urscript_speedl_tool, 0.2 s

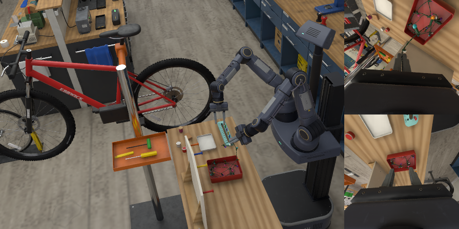R 103 1538 1743, -1 90 -43, 100 0 -2, 40. L 152 1520 1538, -67 70 23, 24 50 -83, 2. Camera 1796, -8 63 77, 99 13 0

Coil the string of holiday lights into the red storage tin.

speedl(in_tool([0.000, 0.000, 0.000, 0.00, 0.00, 0.00]), a=5) # right
rq_move(162) # right
speedl(in_tool([0.028, 0.023, 0.040, 0.00, 0.00, 0.00]), a=5) # left
rq_move(255) # left
